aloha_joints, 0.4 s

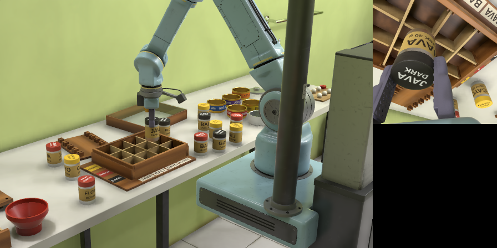R joints -3 30 12 123 -22 33 -29, 470 87 901, 0 0 -100, -71 71 0, 43. Torso joints 517. Base. Camera -591 1124 1453, 62 -70 -35, -74 -67 1
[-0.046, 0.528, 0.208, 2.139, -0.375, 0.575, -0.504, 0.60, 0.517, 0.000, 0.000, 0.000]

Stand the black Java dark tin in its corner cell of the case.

[-0.265, 0.541, 0.198, 2.116, -0.364, 0.584, -0.311, 0.47, 0.517, 0.000, 0.000, 0.000]
